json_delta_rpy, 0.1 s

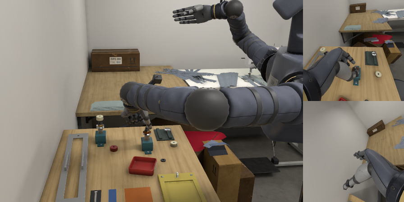R 462 -292 462, 91 37 -17, 37 -93 -4, 96, tips 15 -12 123, 21 106 124, 4 106 125, -13 107 122, -28 104 102. L 536 53 100, -38 -33 -87, -66 75 0, 13, tips 15 -27 124, 15 -66 125, 6 -44 74, -10 -40 66, -21 -39 59. Base. Camera 345 1055 545, 16 -93 -33, -98 -17 1

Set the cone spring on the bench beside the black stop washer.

{"left": {"position": {"x": -0.2, "y": -0.2, "z": -2.8}, "grip": 0.12, "thumb": {"thumb_x": 0.1, "thumb_y": 4.3, "thumb_z": 1.9}, "index": {"index_x": -0.2, "index_y": -5.2, "index_z": 1.1}, "middle": {"middle_x": 0.0, "middle_y": 1.0, "middle_z": 3.1}, "ring": {"ring_x": -0.2, "ring_y": 0.0, "ring_z": 4.0}, "little": {"little_x": -0.1, "little_y": -1.0, "little_z": 2.0}}}
